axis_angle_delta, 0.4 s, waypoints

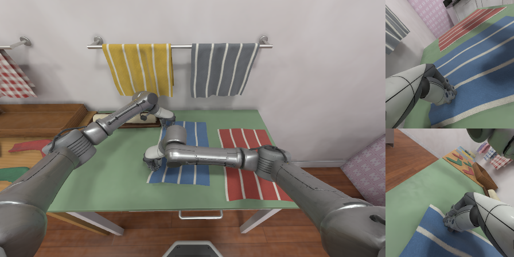R 473 167 818, 0 -2 -100, 11 99 -2, 0, tips 19 53 134, 26 58 136, 6 44 131, -12 51 131. L 717 138 817, 0 3 -100, -14 99 3, 0, tips 19 -51 133, 26 -55 136, 6 -42 131, -11 -51 131. Base. Head 0 46. Camera 137 1 1426, 69 0 -72, 0 -100 0

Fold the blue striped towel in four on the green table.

right position: 0.0 -0.7 1.6; rotation: 0.97 0.04 0.22 1.9; thumb: 0.4 3.3 -1.9; index: -0.6 -2.2 -1.0; middle: -0.1 -0.3 -0.2; ring: 0.0 0.0 0.0
left position: -0.1 -0.7 1.5; rotation: 0.97 0.24 -0.03 1.5; thumb: 0.4 -3.2 -1.8; index: -0.8 2.4 -1.2; middle: 0.0 0.2 -0.2; ring: 0.0 0.0 0.0
base: 0.0 0.0 0.0
